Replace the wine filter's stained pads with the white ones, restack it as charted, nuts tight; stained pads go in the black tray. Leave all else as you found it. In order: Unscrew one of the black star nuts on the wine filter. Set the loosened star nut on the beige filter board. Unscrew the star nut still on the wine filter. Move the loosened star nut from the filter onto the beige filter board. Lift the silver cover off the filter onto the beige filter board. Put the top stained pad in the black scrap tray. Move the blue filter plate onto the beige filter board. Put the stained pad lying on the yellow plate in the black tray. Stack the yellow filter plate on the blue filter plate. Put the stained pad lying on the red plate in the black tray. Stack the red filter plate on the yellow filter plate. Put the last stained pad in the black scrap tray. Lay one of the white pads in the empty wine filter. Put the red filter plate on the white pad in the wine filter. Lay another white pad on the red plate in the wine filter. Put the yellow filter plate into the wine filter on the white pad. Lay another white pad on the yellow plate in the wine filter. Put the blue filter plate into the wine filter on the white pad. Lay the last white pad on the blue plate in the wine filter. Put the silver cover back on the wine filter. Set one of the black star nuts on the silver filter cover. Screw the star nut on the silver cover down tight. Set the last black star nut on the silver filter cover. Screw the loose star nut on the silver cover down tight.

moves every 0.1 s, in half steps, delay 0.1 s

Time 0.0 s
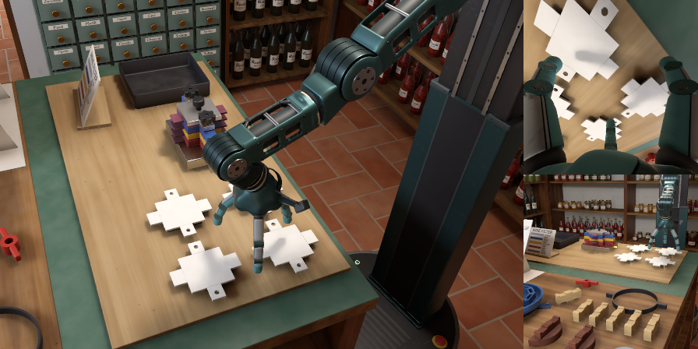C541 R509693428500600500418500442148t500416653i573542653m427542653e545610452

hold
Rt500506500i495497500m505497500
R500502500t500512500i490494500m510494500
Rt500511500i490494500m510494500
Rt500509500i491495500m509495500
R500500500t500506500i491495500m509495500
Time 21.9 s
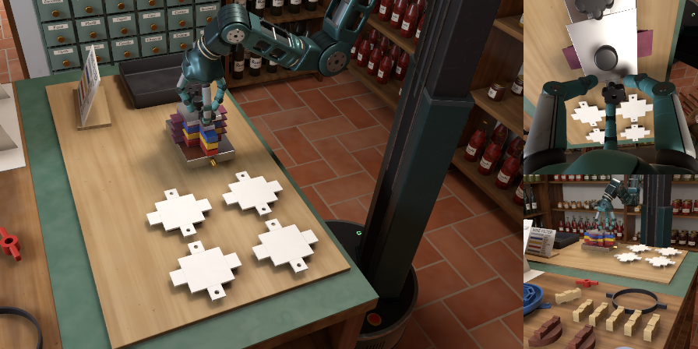C541 R477675512500600499596500472048t500469653i527515653m469518653e550643531

R523500486i501500500m505497499
R502500459
R491502456501500499500
R491502464m500500501
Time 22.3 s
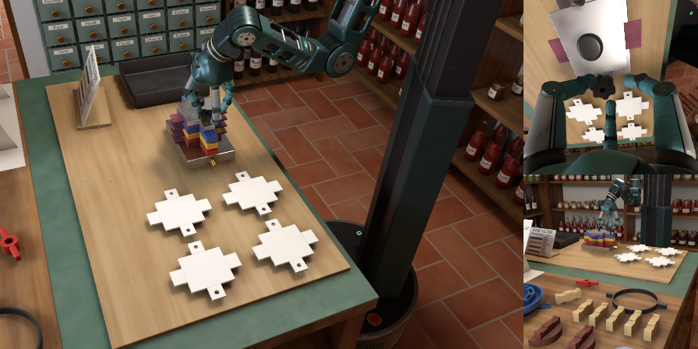C541 R481674509500600500596500472047t500466653i527515652m473515652e553644531

R498502477m499500500
R502498490t500503499
Rt500504499
hold
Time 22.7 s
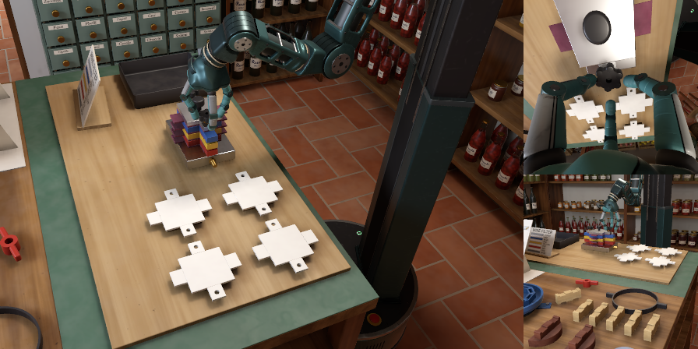C541 R480675505500600501596500472047t500466653i527515652m473515652e551643529

R497500503t500505498
R480500511
R464498521t500504498
R461498523t500501500
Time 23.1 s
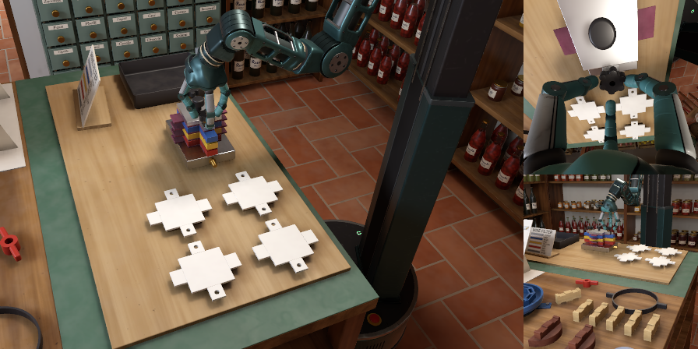C541 R478675506501600500596499472046t500471651i529517653m473516652e549642528

R471500522t500498501
R502500526i496497499
R535500525i495497499
R546500522i498499499
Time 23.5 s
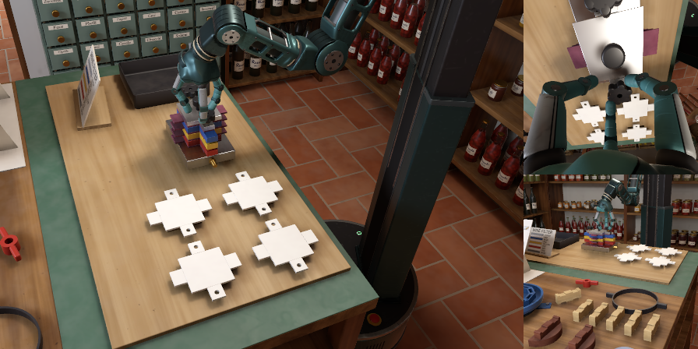C541 R475675511500600500596500472047t500469652i528516653m472516653e547642530

R541500513
R521500485i501500500m505497499
R504500458
R492502452m502499500
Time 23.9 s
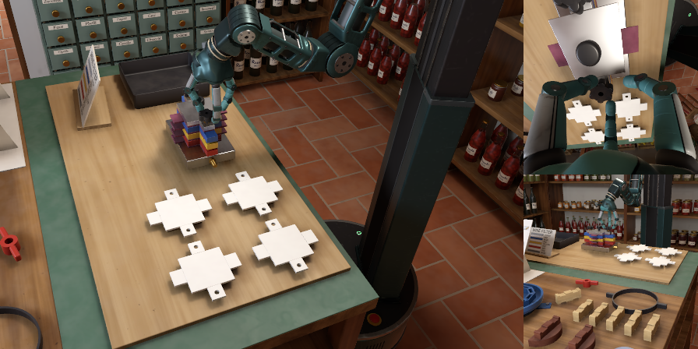C541 R482674511500600501596500472047t500468653i526515652m473516652e553644532

R491502459
R478500488t500504499m499500500
R463498516t500504499
R461498529t500501500
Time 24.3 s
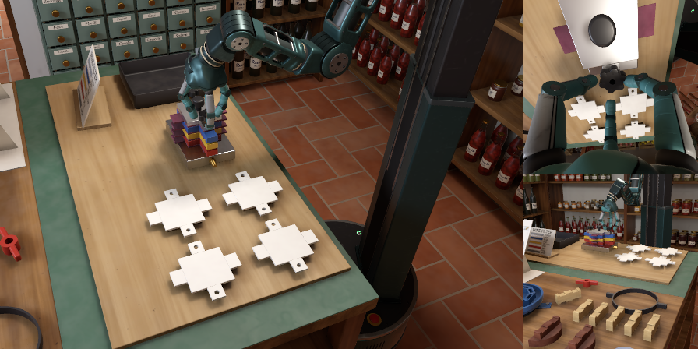C541 R478675505501600501596500472047t500469652i529517653m473515652e549642528

R468498528
R501500527i495497499
R535500525
R546500519i498499500
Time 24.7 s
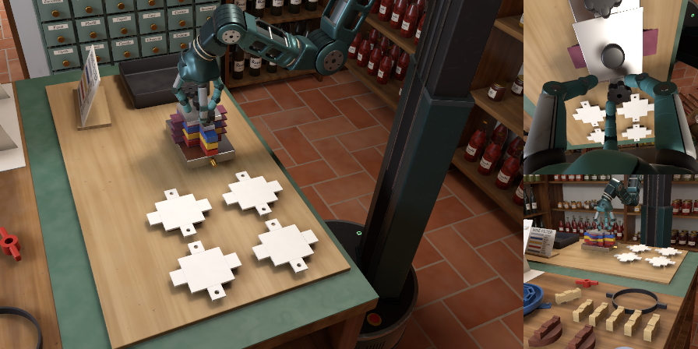C541 R475674511500600500596500472047t500469652i527516652m472516653e547642530

R541500513
R521500488i501500500m504498499
R502500459m504497499
R492502452m502499500
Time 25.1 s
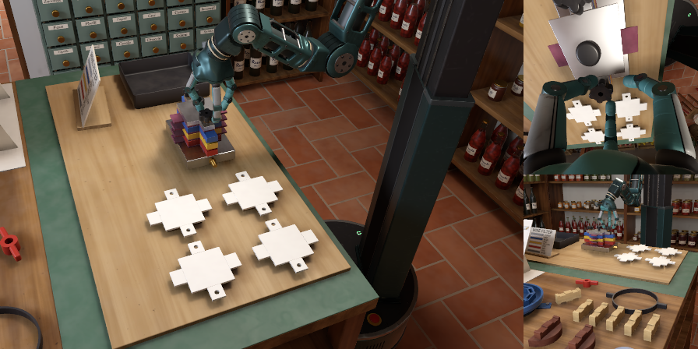C541 R482674511500600501596500472047t500468653i527515652m472516652e553644532

R491502459
R478502485t500504499
R462498515t500504499m499500500
R460498530t500501500
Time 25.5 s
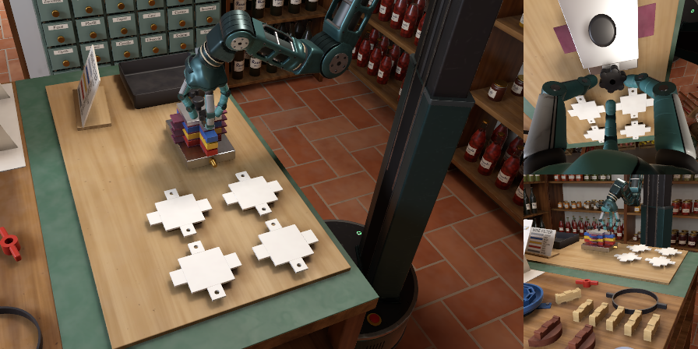C541 R478675505501600501596500472047t500469652i529517653m473515653e549642528

R468498528
R503502511i496498499
R533502499
R534500495
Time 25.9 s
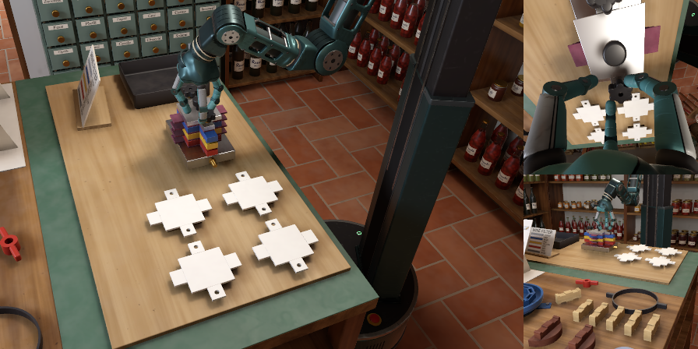C541 R475675510501600500596499472046t500469653i527516652m473516652e547642529

hold
hold
hold
hold
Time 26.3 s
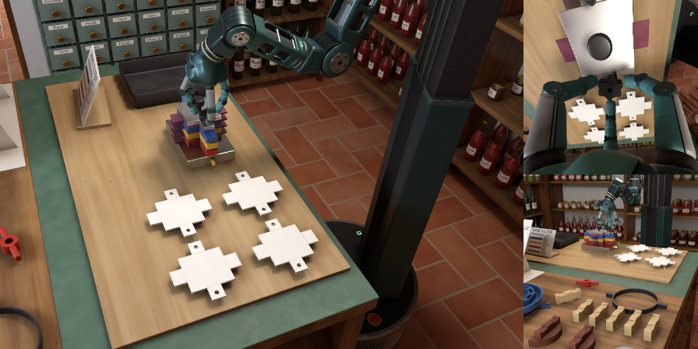C541 R478674509500600500596500472046t500469653i527515652m473516652e550643530

hold
R501488499500524500500t500501500m501499500
R503480500500550500500t500504499i495497499m505497499
R500484500500556500500t500502500i499499500m502499500
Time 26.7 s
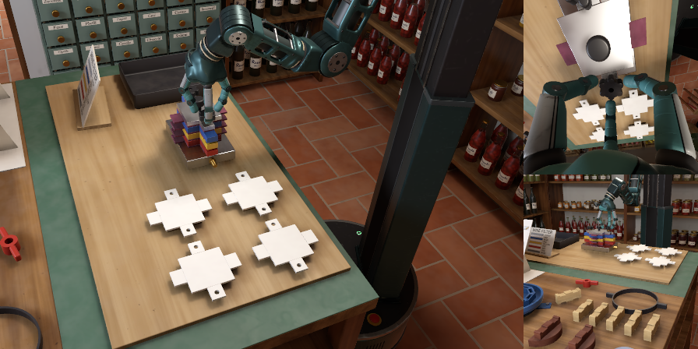C541 R478673509500600500592500461045t500470653i527515652m473515652e549642529

R497498500500552500500t500503499i498499499m503498499
R499516501500548500500t500507498i492496497m508495497
R500524500500544500500t500504500i497498500m503498500
R501518499501526499500t500503501i494496501m502499501
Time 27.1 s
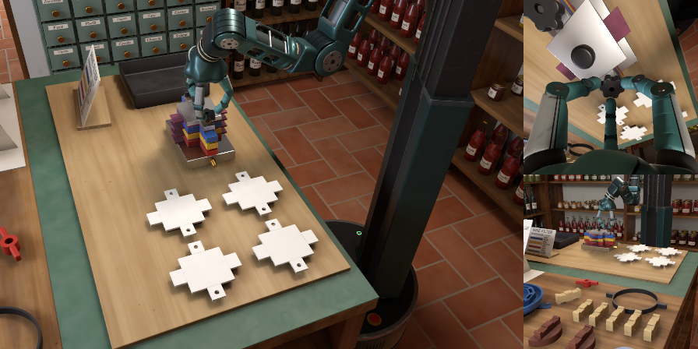C541 R478674509500600500570500429032t500476651i521512650m479512651e545640526

Rt500498501i502501501m499501501
Rt500504498i496498498m506496497
R499502501500500500500t500509496i490494495m513493494
Rt500511495i487492493m515491493
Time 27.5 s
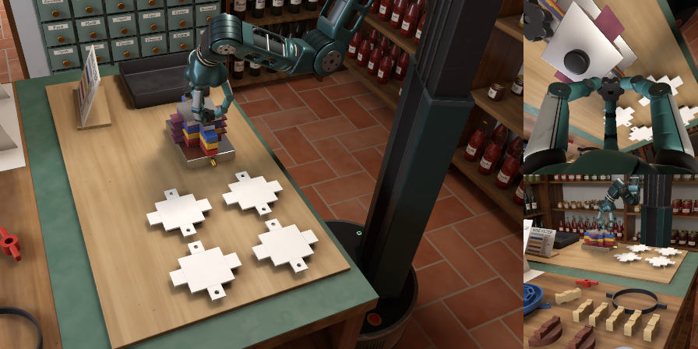C541 R478675509500600500565500424031t500476652i521512651m479512651e544640525

R500498500m513492494
R500494500
R500488500
R500478500
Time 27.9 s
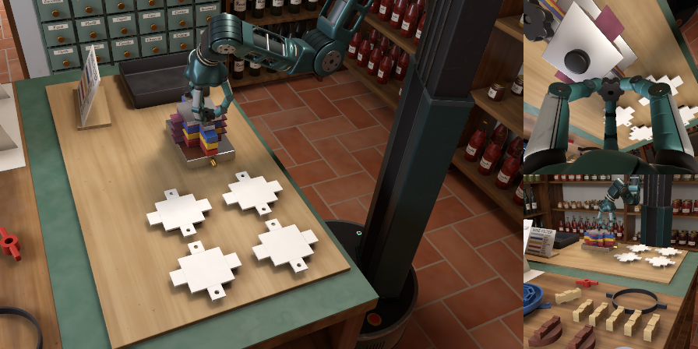C541 R478675509500600500565500424029t500477651i520511650m480511651e544640525

R500470500
R500478500
hold
hold
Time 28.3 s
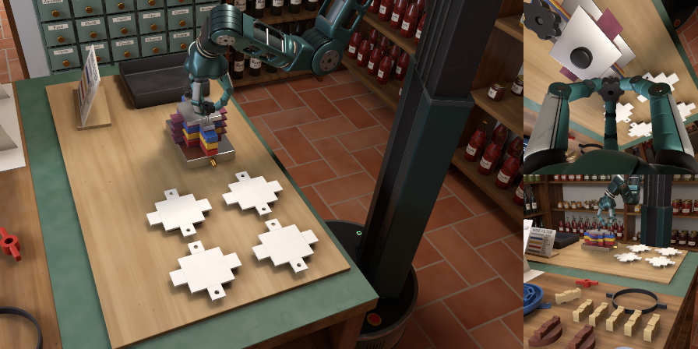C541 R478670509500600500565500424029t500477651i520511650m480511651e543639524

hold
R508486506
R520474514500502500500
R543486533500506500500
R566510548500508500500
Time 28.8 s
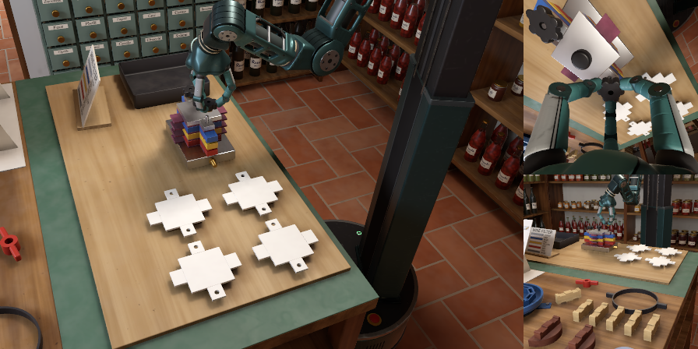C541 R480667511500600500564500423029t500477651i520511650m480511651e543639525

R574534554500508500500
R568554551501508499500
R554574542501506499500
R543586533500504500500
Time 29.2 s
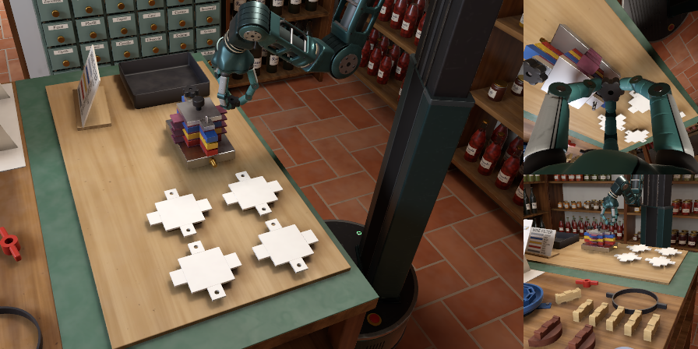C541 R494674521500600500559500420029t500477651i520511650m480511651e558645533

R531594523500504500500
R521594516
R513578507
R506556503
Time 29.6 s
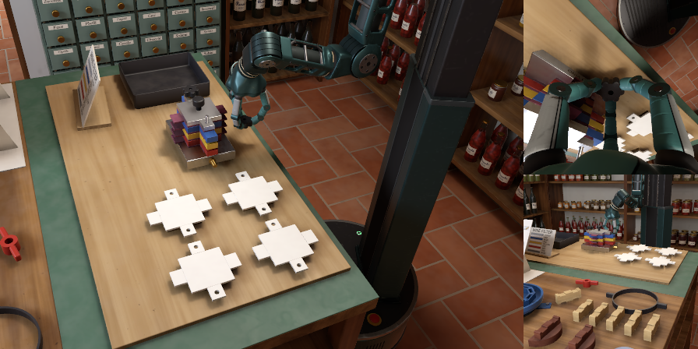C541 R502693527500600500557500418029t500477651i520511650m480511651e571648540

R500530500500500500500
hold
hold
hold
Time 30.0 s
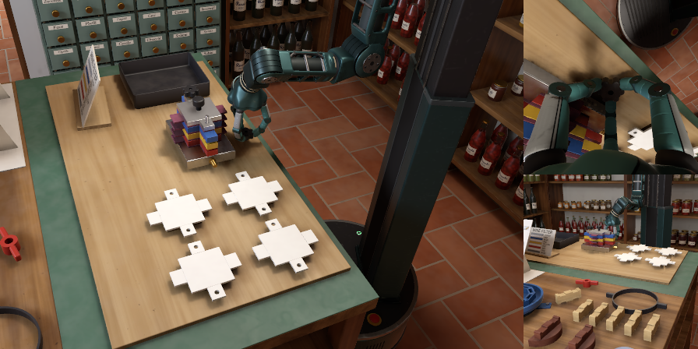C541 R502701527500600500557500418029t500477651i520511650m480511651e572648540

hold
hold
R500512500t500505498i494497497m507496497
R500524500t500499500i499500500m501500500
R501520499i501500500m499500500
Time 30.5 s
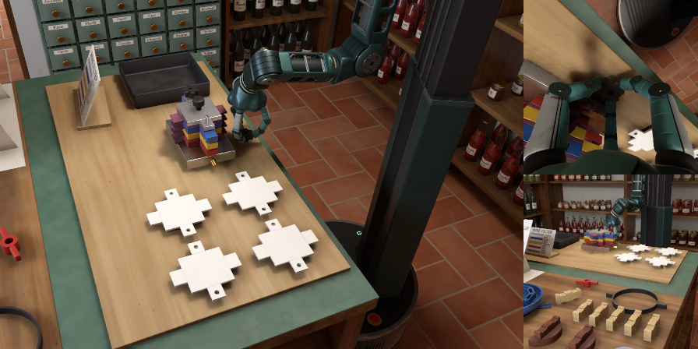C541 R502703527500600500557500418030t500477651i520512651m480511651e572648540

Rt500499500i501501500m499501500
Rt500498500i502501500m498501500
Rt500498500
Rt500498500
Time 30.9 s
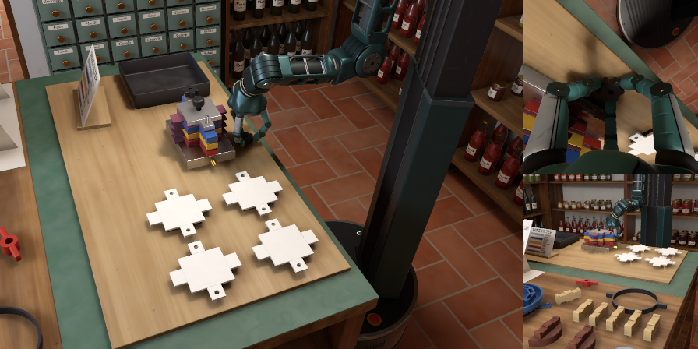C541 R502705527500600500557500418034t500474651i522513651m478513651e572648540

Rt500498500i502501500m498501500
R500496500t500497501i502501501m497502501
R500476500i503502501
R499450501t500497501i503502501m497502501
R494426503
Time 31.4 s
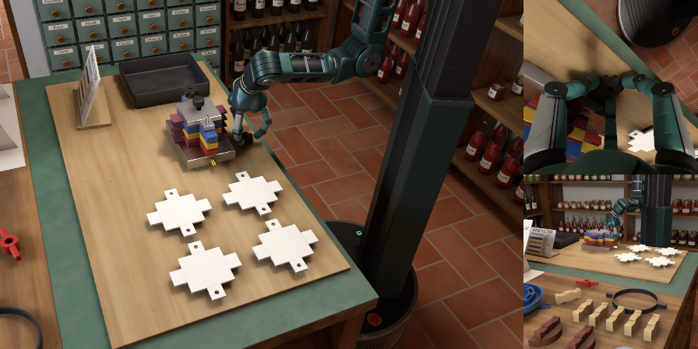C541 R502701527500600500557500418041t500471652i525514652m475514652e572648540

R489412503m498501500
R476408507t500499500
R463414511
R446422516
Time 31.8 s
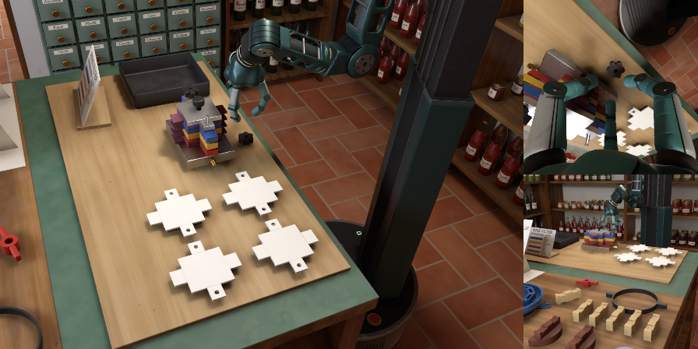C541 R499682528500600500557500418045t500469652i526515652m473516652e567647538

R432432519
R420444521500502500500
R415458524
R413474525
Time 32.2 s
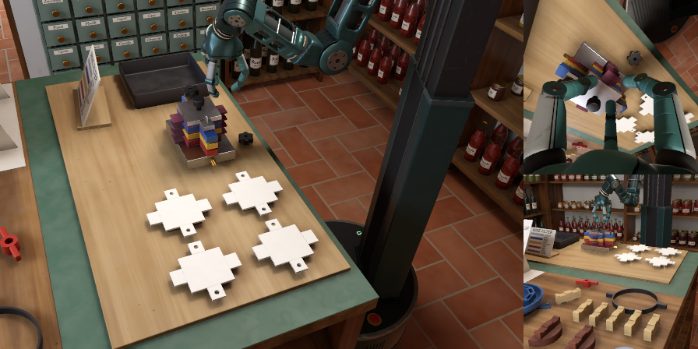C541 R484669532500600500557500418046t500469652i526515652m473516652e551644534

R413486525
R430500520
R452508513
R477508505
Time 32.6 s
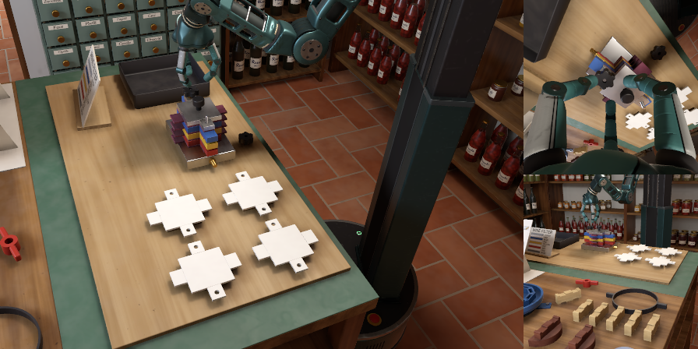C541 R467667537501600500557499418046t500469652i526515652m473516652e536637534

R493502501
hold
hold
hold
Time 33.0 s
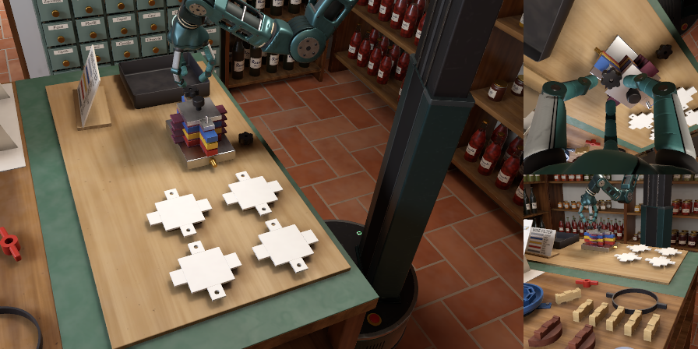C541 R465667538500600500557500418046t500469652i526515652m473516652e534636534

hold
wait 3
R503522500
R503542500
R501542499
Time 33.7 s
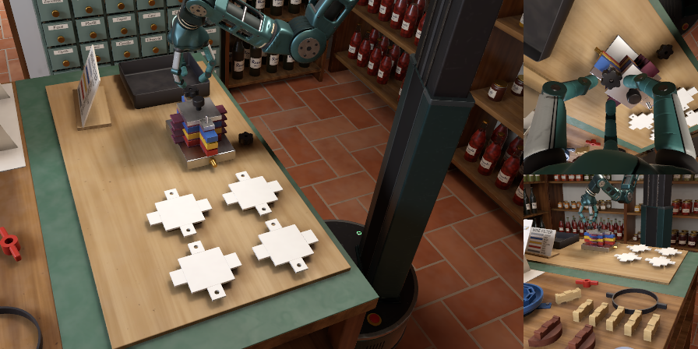C541 R465669538500600500557500418046t500469652i526515652m473516652e535637534

R499530496
R496516482
R491506473
R485500495
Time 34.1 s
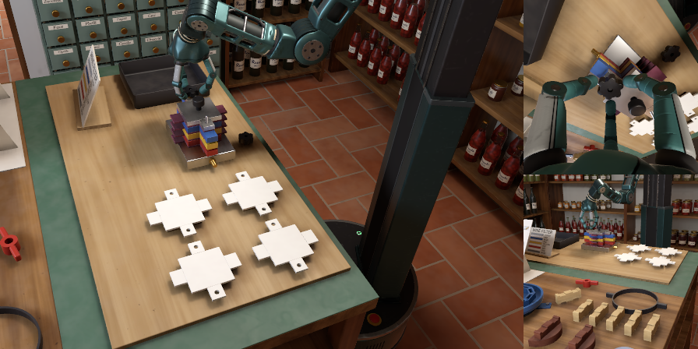C541 R465676536500600500557500418046t500469652i526515652m473516652e537638534

R481498529
R484498544
R492500538
R518500516
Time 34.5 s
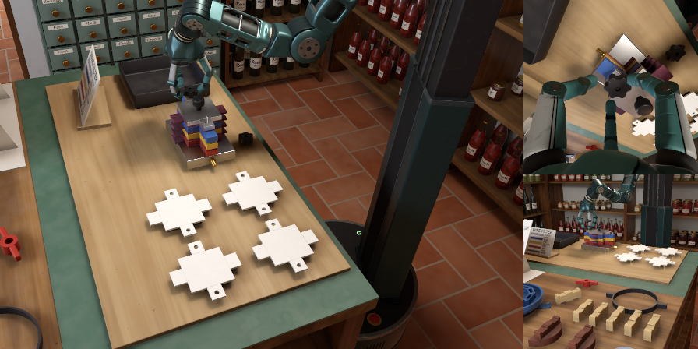C541 R462676539500600500556500417049t500469652i531518653m473516652e534637535

R544500497i496497499
R548500487i498499500
R538500485
R507500476i501500500m505497499
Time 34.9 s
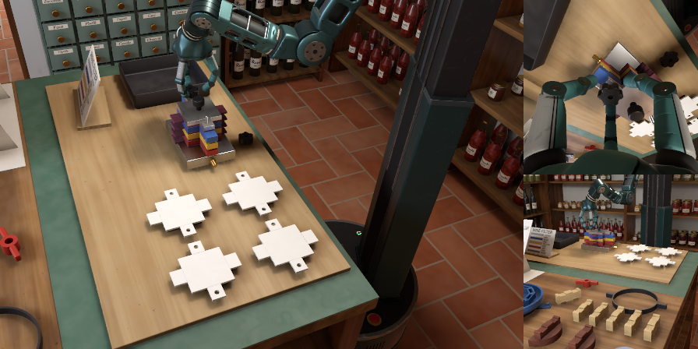C541 R468676540500600500556500417049t500469652i527515652m469518653e540640536

R475500466
R464500465m502499500
R468500473
R477500505t500504499m499500500
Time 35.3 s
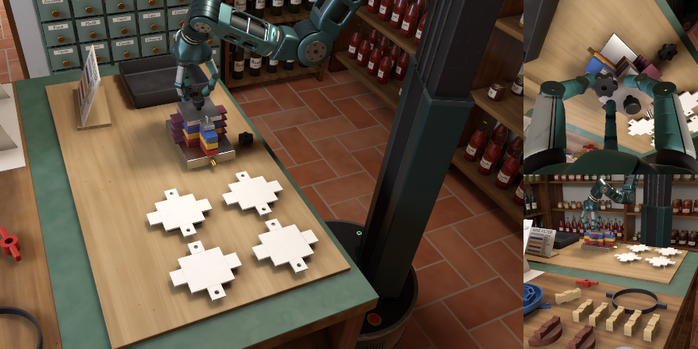C541 R466676534500600500556500417048t500465653i527516652m474515652e537638533

R482498536t500504499
R488500548t500502500
R494500542t500500501
R517500520t500499500i496497499
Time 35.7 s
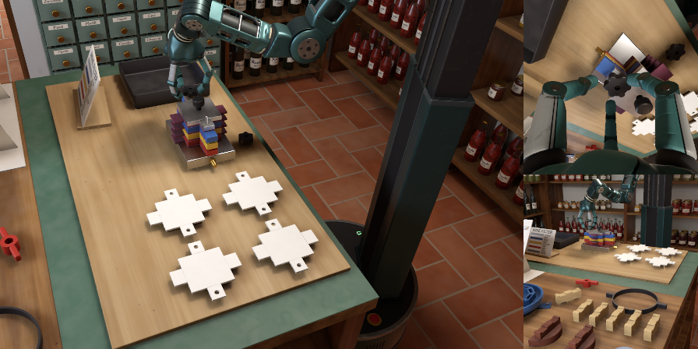C541 R462676538501600500556500417048t500470652i531518653m473516652e534637535

R542500498i495497499
R550500485i498499500
R540500484
R507500476m505497499
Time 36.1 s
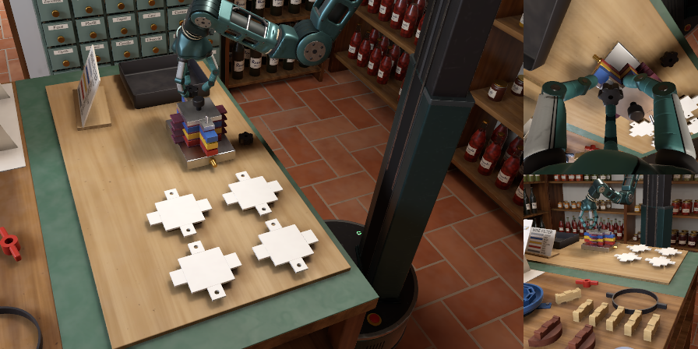C541 R468676540500600500556500417049t500469652i526515652m469518653e540640536

R475500466i501500500m505497499
R462500467m502499500
R466502474
R476502504t500505499m499501500
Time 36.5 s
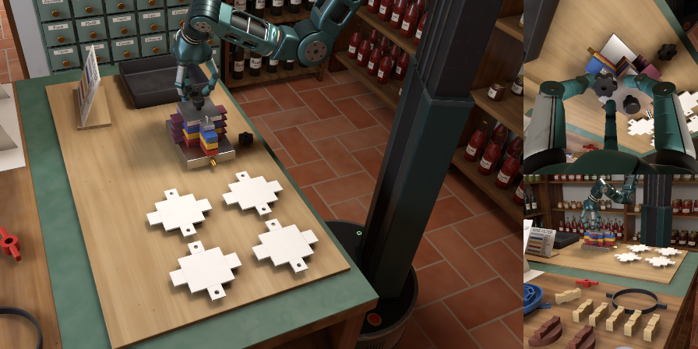C541 R466675534500600500556500417048t500465653i527516652m474515652e537638533

R482498536
R489498549t500502500
R495498541t500499500
R518500519i495497499
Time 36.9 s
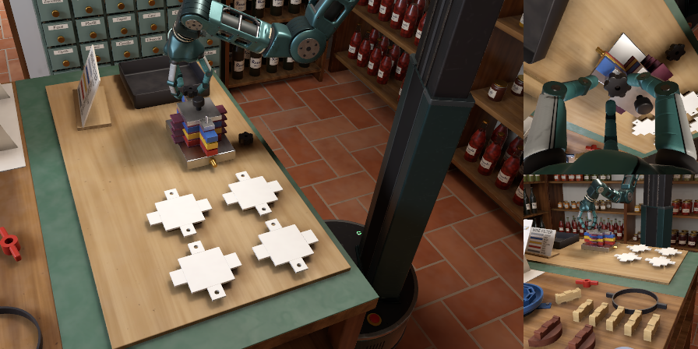C541 R462676538501600500556500417048t500470652i531518653m473516652e534637535

R541500496
R548500487i498499500
R540502484
R509502475i501500500m505497499
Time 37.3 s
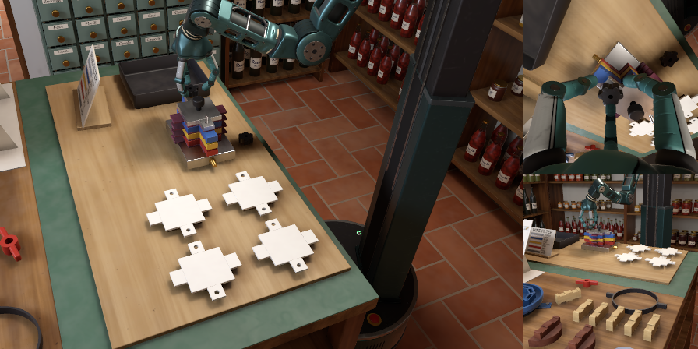C541 R468675540500600500556500417049t500468652i526515652m469518653e540640536

R475500466
R462500467m502499500
R466500474t500504500
R474500505m499500500
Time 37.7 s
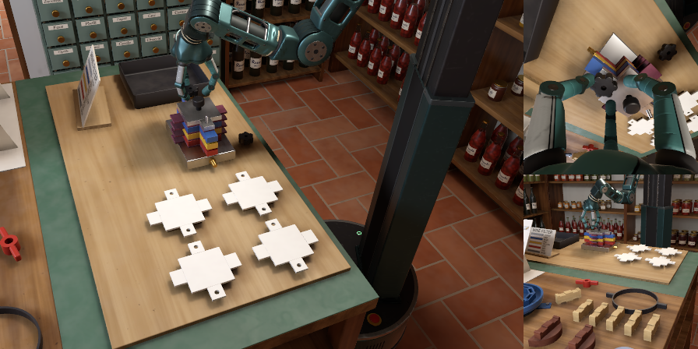C541 R466675534500600500556500417048t500465653i527516652m474515652e537638533

R482498536t500504499
R489498549
R494498542t500499500
R517500520t500499500i496497499
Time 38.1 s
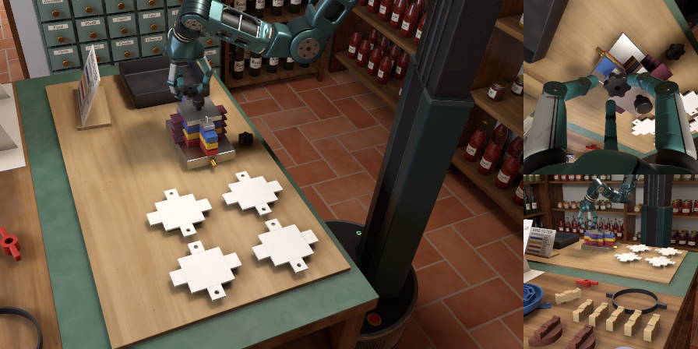C541 R462675538501600500556500417048t500470652i531518653m473515652e534636535

R542502498i495497499
R550502485i498499500
R540502484
R509500475m505497499
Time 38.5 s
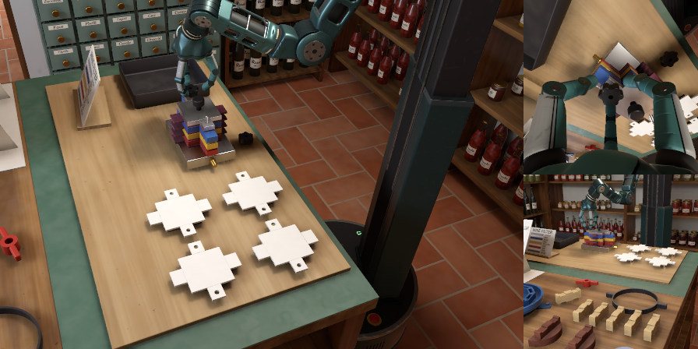C541 R468675540500600500556500417048t500469652i526515652m469518653e540640536

R475498466i501500500
R462500467m502499500
R466502474m500500501
R476500504t500505499m499500500
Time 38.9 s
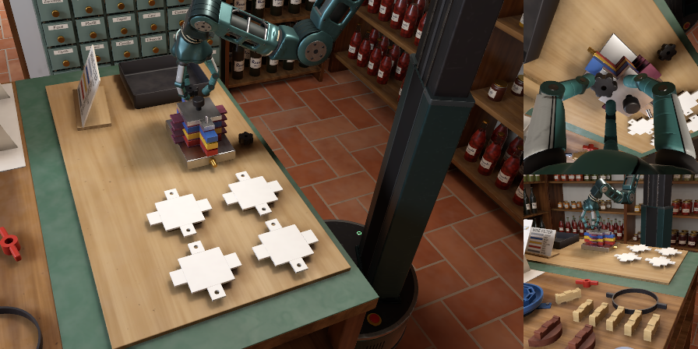C541 R466675534500600500556500417048t500465653i527515653m474515652e537638533

R482498536
R489498549t500501500
R494498542
R517500520i496498499
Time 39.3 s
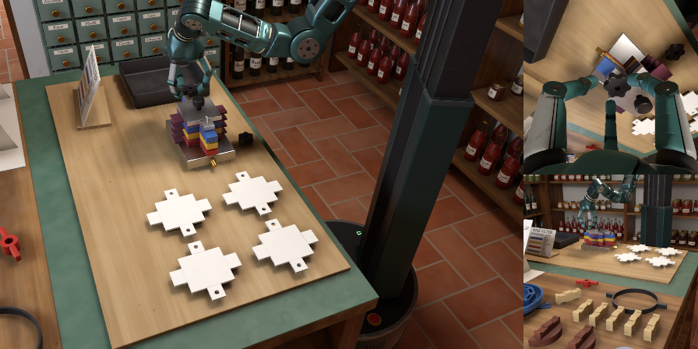C541 R462675538500600500556500417048t500470652i531518653m473516652e534637535

R541502496i495497499
R548502484i498499499
R540502484
R509500475i501500500m504497499
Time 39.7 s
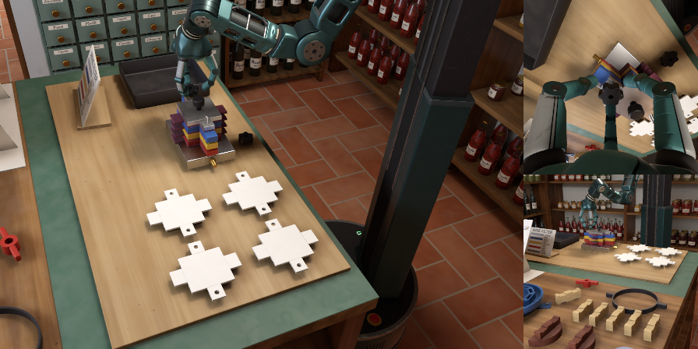C541 R468675540500600500556500417048t500469652i526515652m469518653e540639536

R475498466m504497499
R462500467m502499500
R466502474
R476500504t500504499m499500500
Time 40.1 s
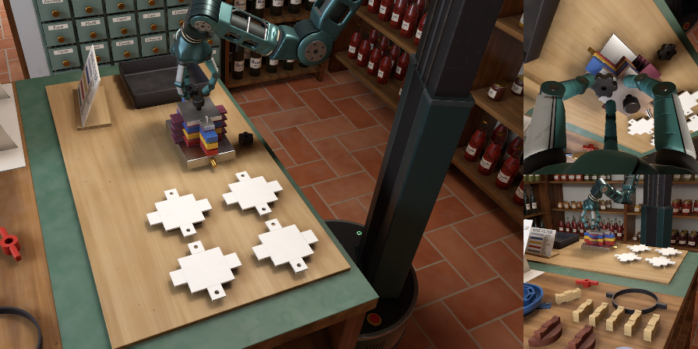C541 R466675534500600500556500417048t500465653i527515652m474515652e537638533

R482498536t500504499
R489498549t500501500
R494498542
R517500520i496498499
